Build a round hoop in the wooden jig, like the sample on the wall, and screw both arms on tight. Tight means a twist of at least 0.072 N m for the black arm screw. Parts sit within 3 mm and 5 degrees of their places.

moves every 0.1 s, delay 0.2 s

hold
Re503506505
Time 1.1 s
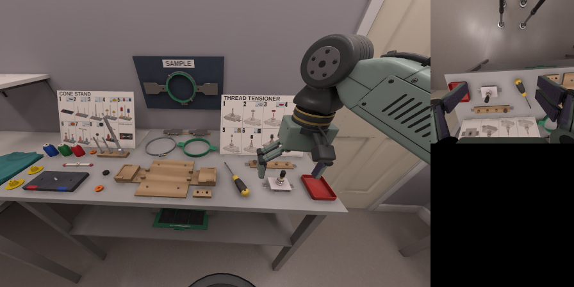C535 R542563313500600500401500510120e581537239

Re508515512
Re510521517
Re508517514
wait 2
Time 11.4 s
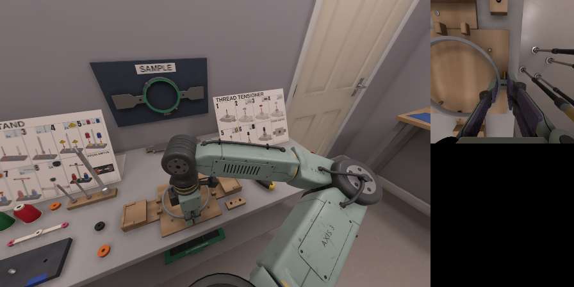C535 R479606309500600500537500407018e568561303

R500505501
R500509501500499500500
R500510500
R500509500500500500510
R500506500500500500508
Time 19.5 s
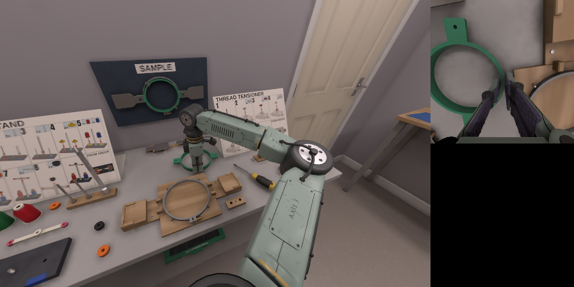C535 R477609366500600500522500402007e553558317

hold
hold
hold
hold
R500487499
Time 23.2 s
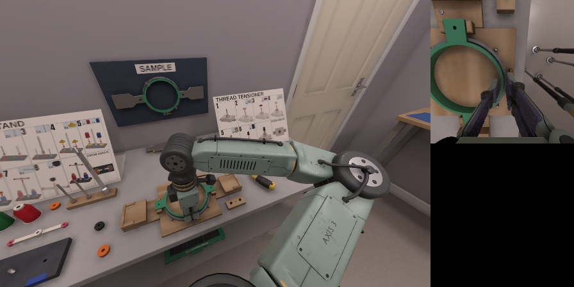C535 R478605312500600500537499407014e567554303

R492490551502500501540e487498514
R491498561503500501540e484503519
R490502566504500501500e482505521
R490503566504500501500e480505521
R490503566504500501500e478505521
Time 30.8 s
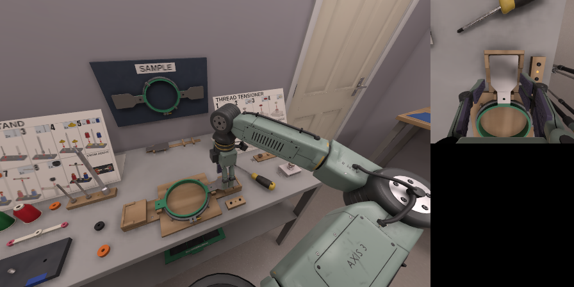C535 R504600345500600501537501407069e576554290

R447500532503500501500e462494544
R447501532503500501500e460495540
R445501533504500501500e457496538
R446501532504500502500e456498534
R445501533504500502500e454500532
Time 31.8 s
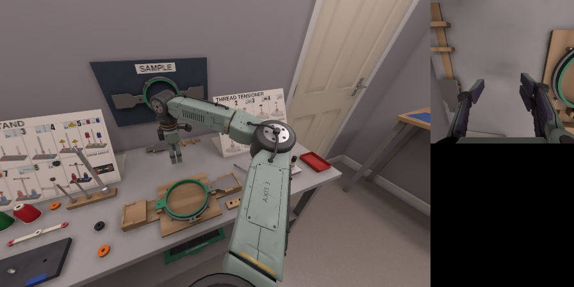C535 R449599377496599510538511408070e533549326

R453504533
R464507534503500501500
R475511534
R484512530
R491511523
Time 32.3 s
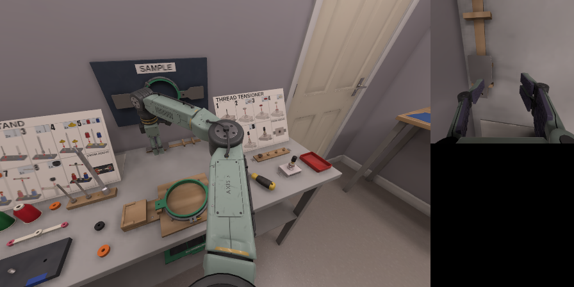C535 R425601394494599514538515408070e504552334

R496506514
hold
hold
hold
hold
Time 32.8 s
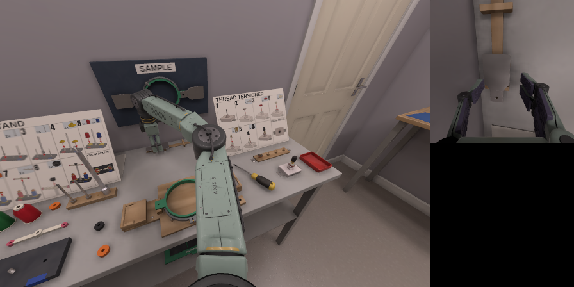C535 R421604402494599514537516409070e493556334

R500505506
R499509511499500500500
R498511511498501499500
R497510507498500499500
R498509504498500499500
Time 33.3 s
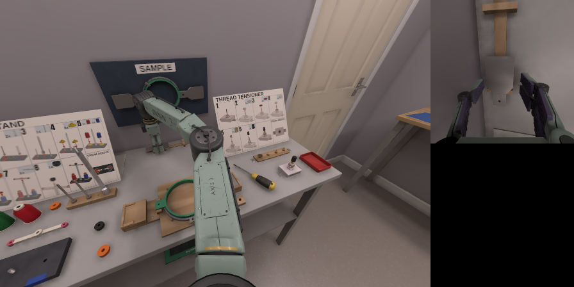C535 R421607404494599514537515408070e491558335

R500508502497500499500
R500504501
R500501500
hold
R500500500500500500479
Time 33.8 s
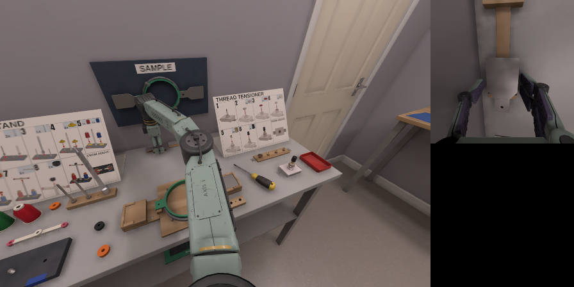C535 R421610406496599510537510408070e484561334

hold
hold
hold
hold
hold
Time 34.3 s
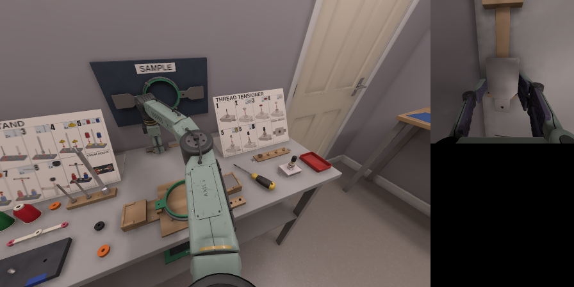C535 R421610406496599510537510408059e484561334

hold
hold
hold
hold
R503491491e515491499
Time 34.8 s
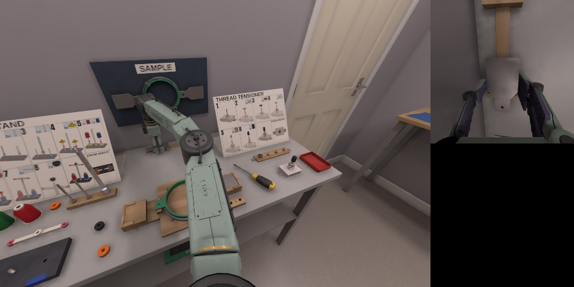C535 R421610406496599510537510408059e484561334

R507482480e528484500
R512475472500501500500
R512474467499505500500
R511481462499521500500
R509489457498538500500e527482494
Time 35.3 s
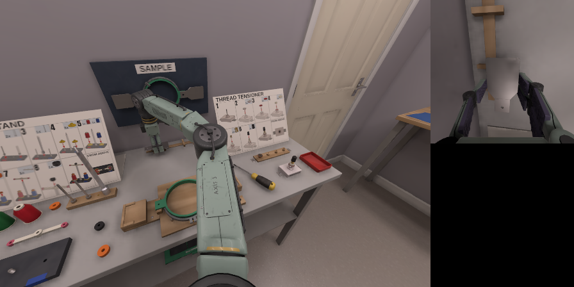C535 R424603397496599511536511407059e494556334

R507495455497548501500e521482494
R506498456497551501500e516484494
R506499455497554501500e514484493
R507499455497554501500e513488494
R506499455497553501500e514498497
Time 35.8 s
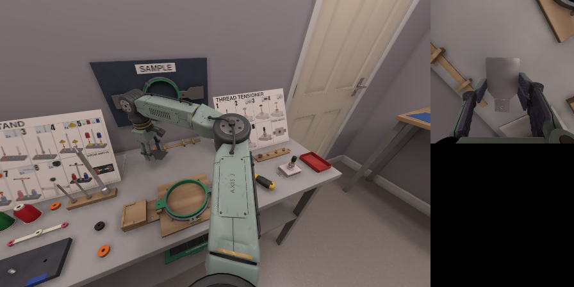C535 R428599375502600509464509407059e508547332

R505499455498553502500
R506499455498554502500e515499497
R506498455498554502500e515500497
R505499456498553502500e514498496
R505499455499554502500e515499496
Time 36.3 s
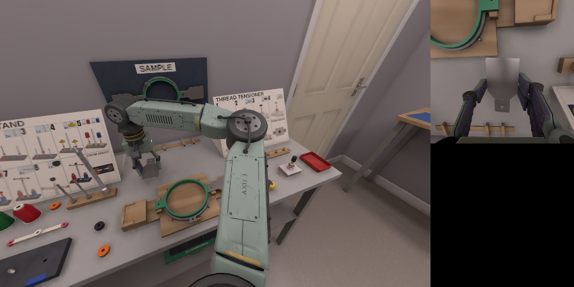C535 R432599352504600503403505476059e516543329

R505498456500553502500
R505499458500551502500e513497495
R505500458500550502500e510504498
R505501459500548502500e508505499
R504506466500537501500e505499498
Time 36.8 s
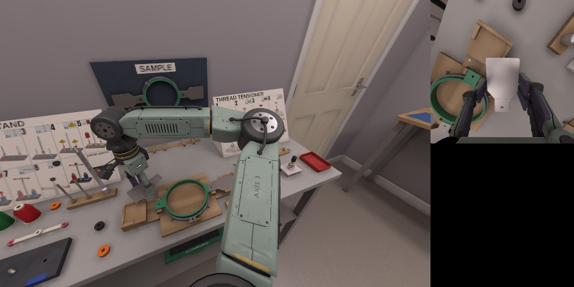C535 R435598329501600500424501565059e524541327

R503511475500524500500
R501510487499511500500
hold
R500500500
R500500500
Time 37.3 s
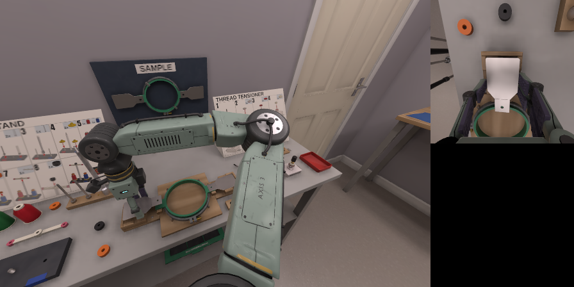C535 R436602316500600500463500593059e526541326

hold
R500503500
R500506499
R500508499
R500507500500501500510
R500504500500501500508
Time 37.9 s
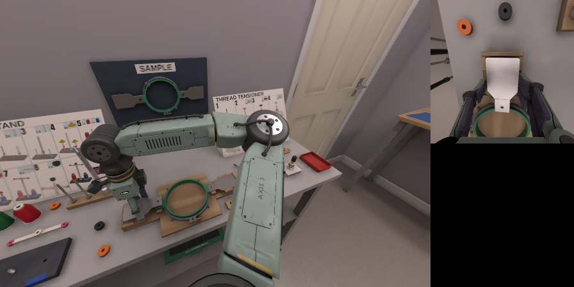C535 R436603316500600500463500593059e526542326

hold
hold
hold
hold
R501488501500498500460
R504477504500493500460
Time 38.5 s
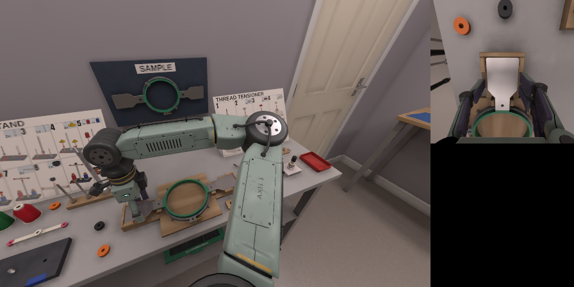C535 R436605316500600500463500593067e526543326

R515480516500476500460
R527493529500458500460
R535501536500447500468e531532498
R535502535500446500500e529530496
R535501536501444499500e526529495
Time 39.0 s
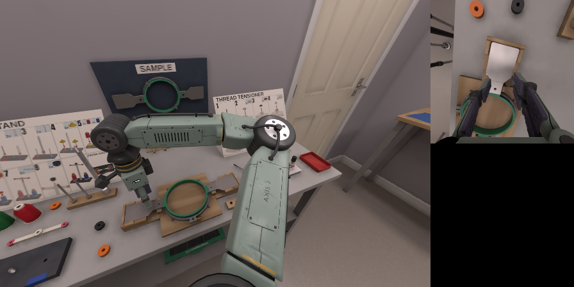C535 R442599322500600500435500576039e532548326

R535502537501445499500e522530495
R534502536501446499500e519526494
R535502537500445499500e518522493
R534502536500445499500e515518493
R534502535501446500500e514513492
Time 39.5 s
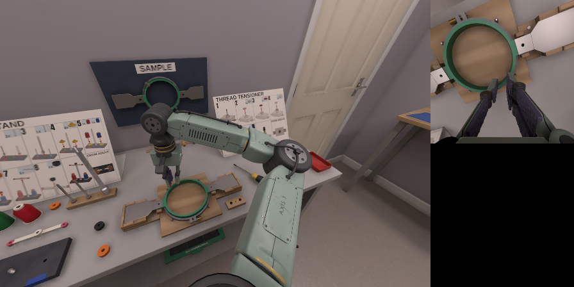C535 R460599341499600500401499488016e546563323

R534502536501445500500e517499488
R533501535501447499500e513495490
R533501534501447499500e511489490
R532502534501448500500e508489492
R533501534501448500500e508479490
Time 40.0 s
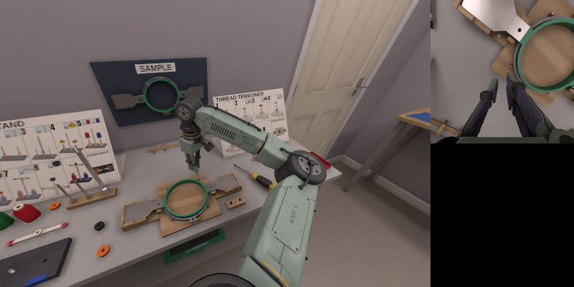C535 R478600360499600500455499411016e554567319

R532501533501449500500e505476491
R527500528501457500500e502485495
R519501520501468500500e500495499
R510501512501482499500e500496499
R503500504501493499500e500495499
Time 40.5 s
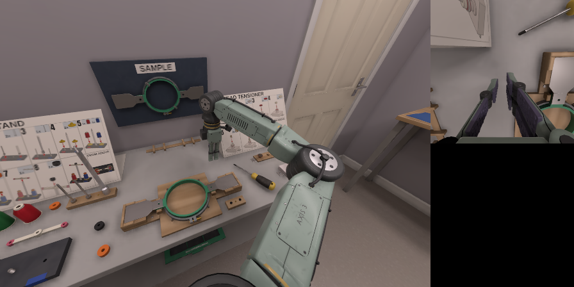C535 R495601377499600499541500409016e557559314

hold
hold
hold
R500500500 B495498500
B485493500
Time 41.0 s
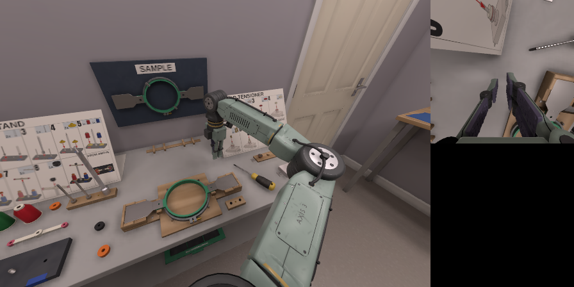C535 R497601380500600500555500417016e557558314

B472486499
B461480499
B453476499
R500500500 B446473499
B443472499
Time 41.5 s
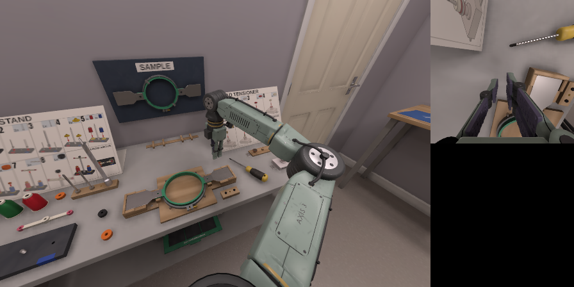C535 R497601380500600500555500417016e557558314

B444472499
B447473499
B452476499
B460480499
B471486499
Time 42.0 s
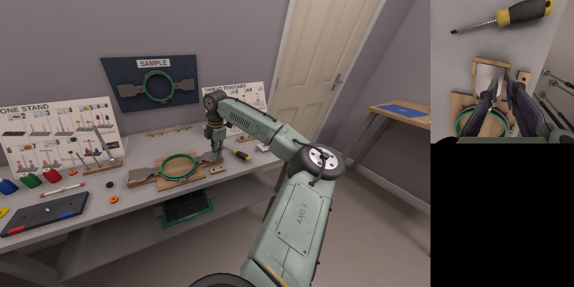C535 R497601380500600500555500417016e556558317

B485492499
hold
hold
hold
hold
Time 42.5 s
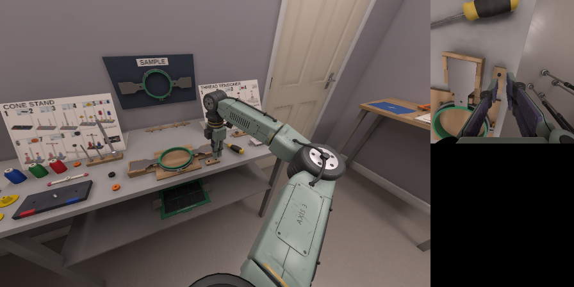C535 R497601380500600500555500417016e557558314

hold
hold
R499510502500501500500
R498519503
R498521502500501500500
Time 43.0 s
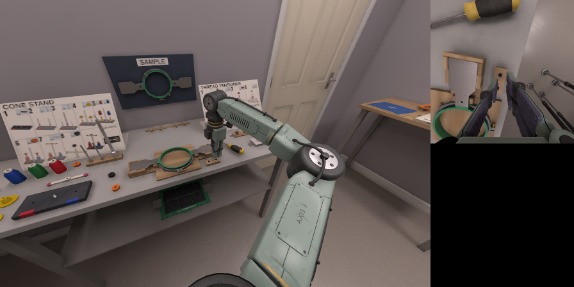C535 R497603380500600500555500416016e557559314

R498516501
R499508500
hold
hold
R500501500500500500492
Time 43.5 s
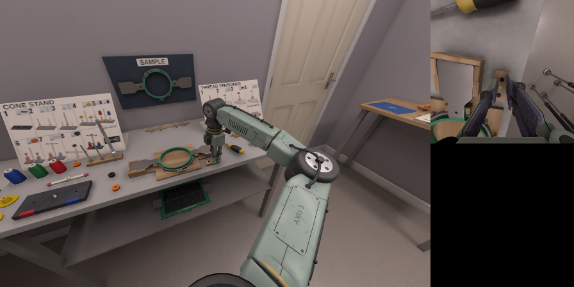C535 R496609381500600500554500416016e557563315

R500501500500500500492
R500501500500500500491
hold
hold
hold
hold
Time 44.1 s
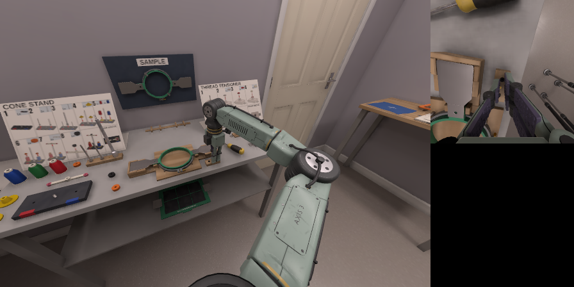C535 R496609381500600500554500416008e557563315

hold
hold
R500501501
hold
R500501501
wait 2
R500493500
R500485500e497491501
R496474500500497500500e494483501
R490469499500492500500
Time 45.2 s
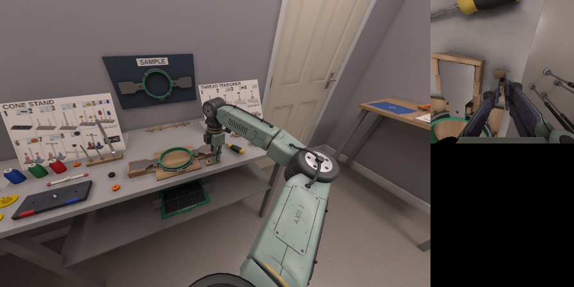C535 R496607381500600500554500416008e557562315

R475478497500480500500
R459490496499468500500e477496516
R450498495499461500500e472487516
R450499495500460500500e471488515
R451499494501461500500e471497516
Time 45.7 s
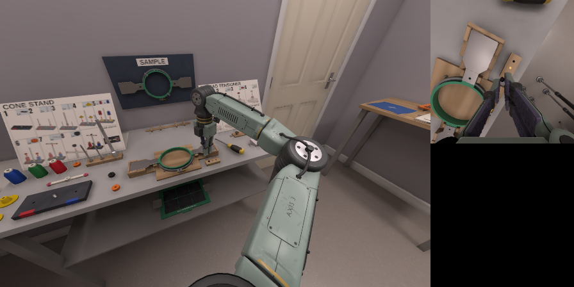C535 R481598379500600499584499445008e547555320

R451500495500461500500e468501517
R450499495500460501500
R450499494500460501500
R451499495500461500500e463503514
R450499495500460500500e461501512
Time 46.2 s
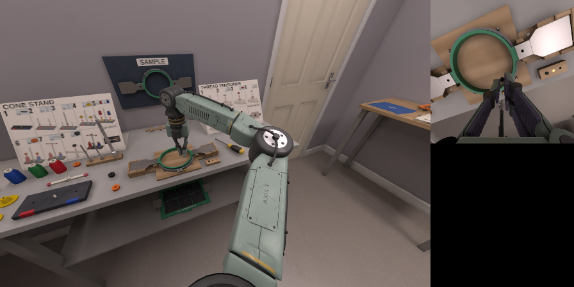C535 R458597377500600500600500507008e533554327

R451499495500461500500e460501510
R454500495500463501500e462503508
R465501496500472501500
R476504497501481501500
R488508499501490500500
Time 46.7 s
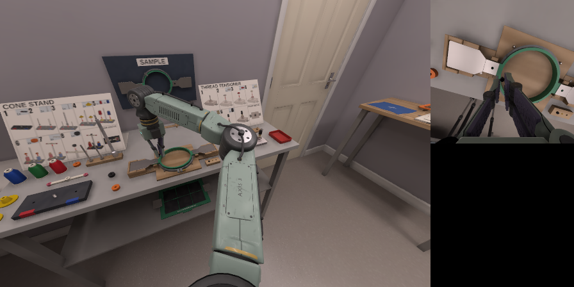C535 R433596374500600499572500569008e513555333

R496511500
R500508500
hold
R500500500500500501500
hold
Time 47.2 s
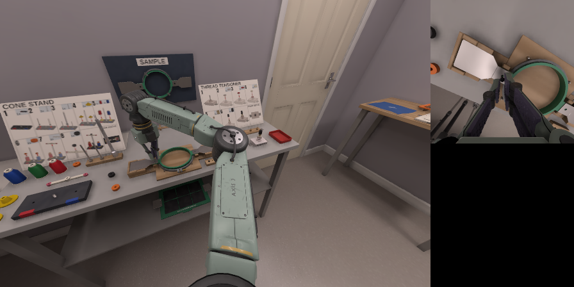C535 R428600373500600500563500578008e507558335

hold
R501503500
R501506500
R501507500
R500505500
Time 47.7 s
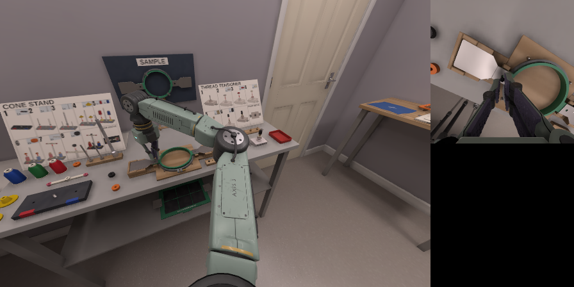C535 R428601373500600500563500578008e508558335

R500503500
R500502500
hold
R499501500
R499501500
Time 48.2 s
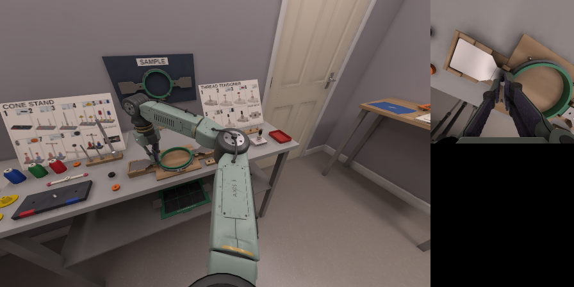C535 R428603373500600500563500578008e508560335

R499502500
R500503500
R500503499
hold
R500501500
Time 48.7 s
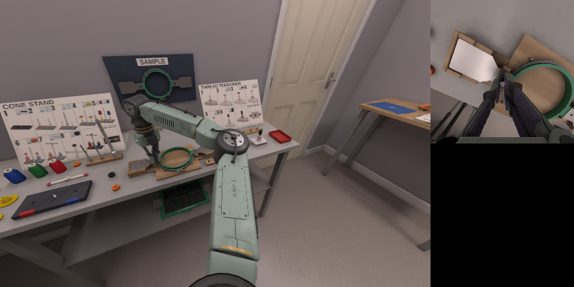C535 R428604373500600500563500578008e508560335

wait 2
R499501499500525500500e501495499
R498501498500549500500
R497501499500560500500e498493499
R497501500499560500500
R497501500499562500500e497493499
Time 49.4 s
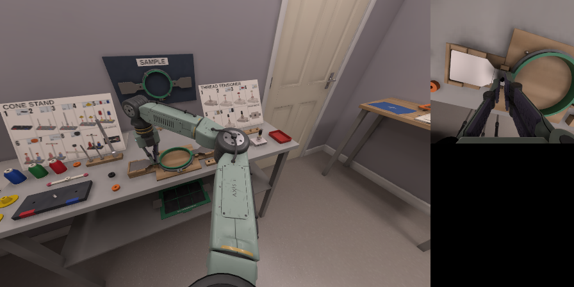C535 R428604373500600500585500552008e508559335

R497501501500562500500
R497501501500560500500e497493499
R497501502500561500500
R497501503500562500500e497492498
R498501504500561500500
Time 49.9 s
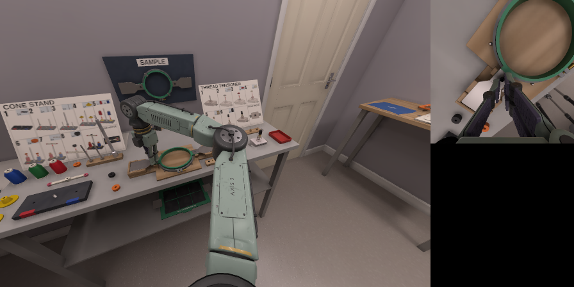C535 R426604373500600500586500448008e507556334

R499501504500560500500e497492498
R500501504500562500500e498492498
R501501504500560500500e498492498
R501501504500561500500e499492498
R502501503500562500500e500492498
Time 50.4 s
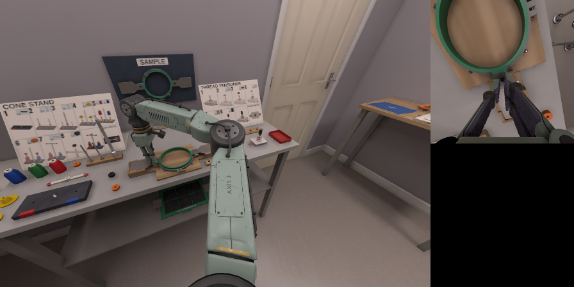C535 R425604375500600500481500402008e505551333

R503501503500560500500
R503501502500561500500e501491497
R504501501500561500500
R504501500500560500500
R504501500500561500500
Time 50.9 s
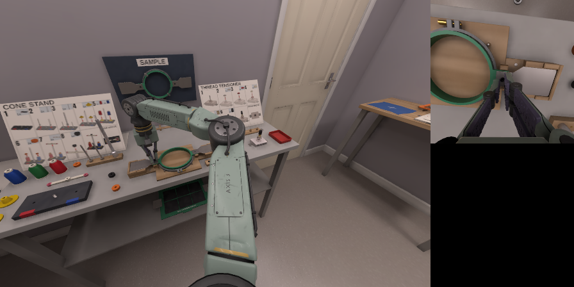C535 R426605376500600500407500463008e505548332

R503501499500561500500
R503501498500560500500e504499499
R503501498500560500500e505505501
R502501497500561500500
R501501497500560500500e502494498
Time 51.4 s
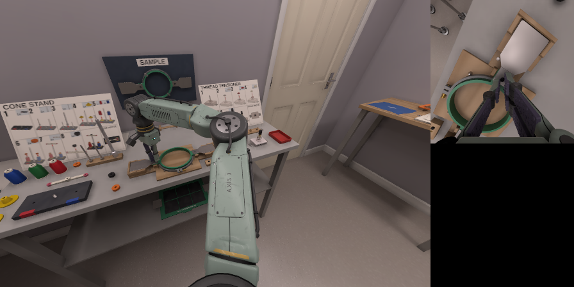C535 R428605376500600500425500566008e507546331

R500501497500553500508
R500501499500513500500
R500501502500468500500e500506502
R499500504500444500500
R498499503500440500500e497510504
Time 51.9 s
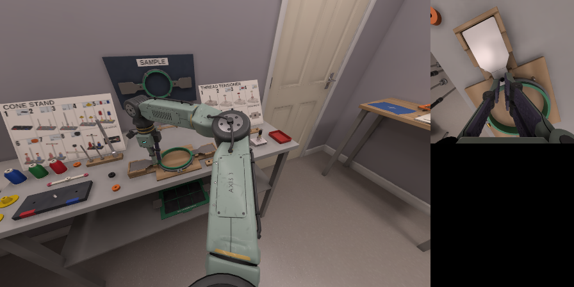C535 R429605374500600500497500600011e508545331

R497500503500439500500
R497500503500438500500e496509503
R497501502500440500500
R496500501500439500500e497508502
R496501499500438500500e497507502
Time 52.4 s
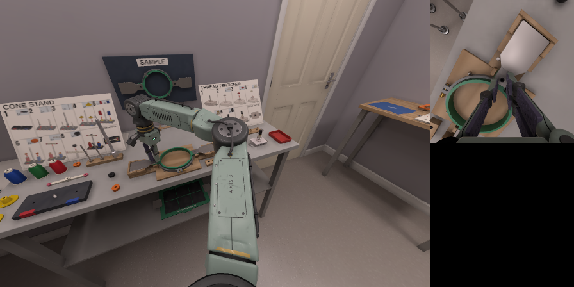C535 R428605376500600500411500546016e507550333

R496500499501440500500e497506502
R497500498500439500500e498507502
R497500498500439500500
R497500497500438500500e498508502
R498501496500438500500e499505501
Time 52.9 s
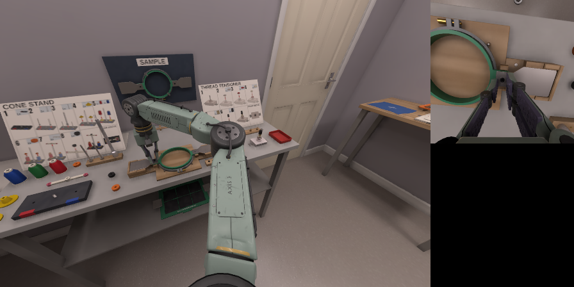C535 R426605376500600500418500443016e505554334

R499500496500439500500e500505501
R500500497500439500500e501505501
R501500497500440500500
R502500497500439500500e504504500
R502501496500438500500
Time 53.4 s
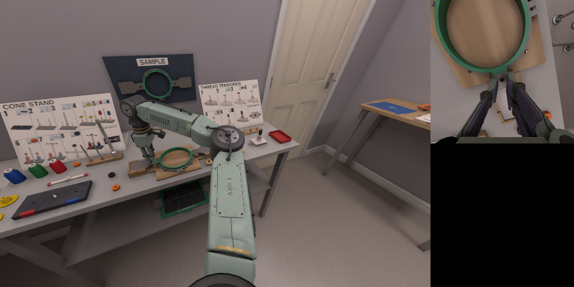C535 R425605374500600499515500401016e505558335

R503500497500440500500e505505500
R503500498500439500500
R504500499500440500500e505505500
R504501500500440500500e504503500
R504500501500440500500e504504500
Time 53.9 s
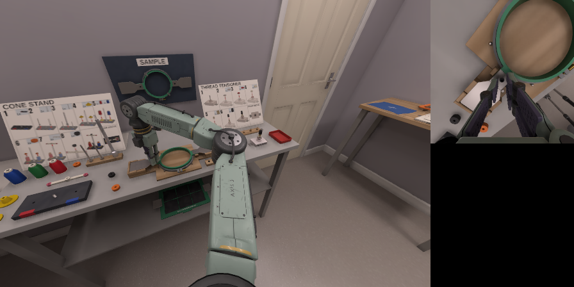C535 R426605373500600500595500469016e507561335

R503500502500440500500e503504500
R502501502500446500491
R500501501500488500500
R498501499500532500500e500496499
R497501498500556500500
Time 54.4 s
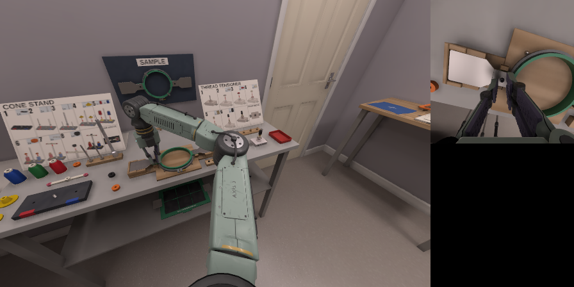C535 R428605373500600500574500568016e508563335

R497500498500561500500
R496500500500561500500e496496500
R496500501500562500497e497493499
R496500501500561500500e497494499
R497500502500561500500e498496499
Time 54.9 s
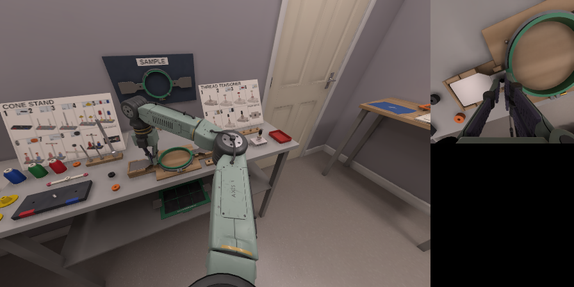C535 R426605373500600500598500478008e507560335

R497500503500561500500
R498500503500560500500e498494499
R499500504500562500500
R500500504500561500500e498493499
R500500504500561500500e500493498
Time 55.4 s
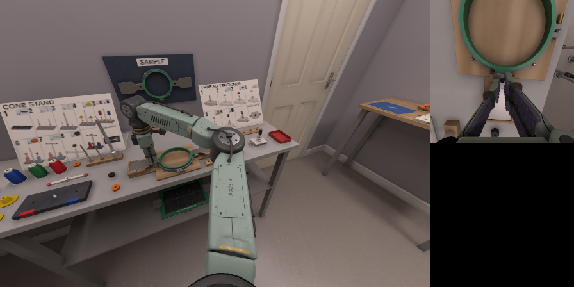C535 R425605374500600499536500407008e505559335

R501500504500562500500e501493498
R502500504500561500500e500494499
R503500503500560499500e500495499
R503500503500561500500e502493498
R504500502500561500500
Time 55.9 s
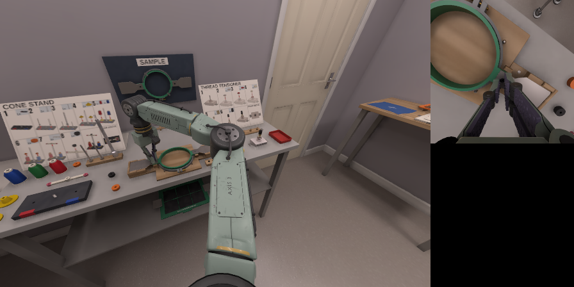C535 R425605375499600500432499426008e505555334

R504500501500561500500e503492498
R504500500500561499500e503490497
R504500499500560500500e503490497
R503500498500561500500e503491497
R503500497499562500500
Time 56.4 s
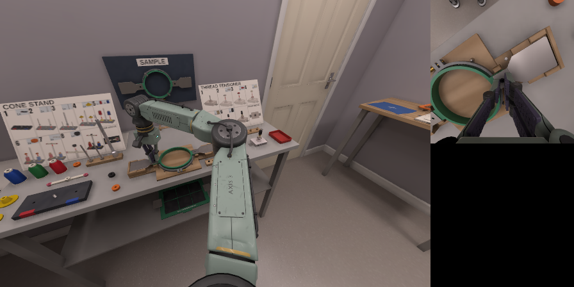C535 R427605376500600500407500537008e507551333

R502500497499561500500e501490497
R501500496500561500500
R501500496500558500500e501486495
R500500497499537500500
R500500499
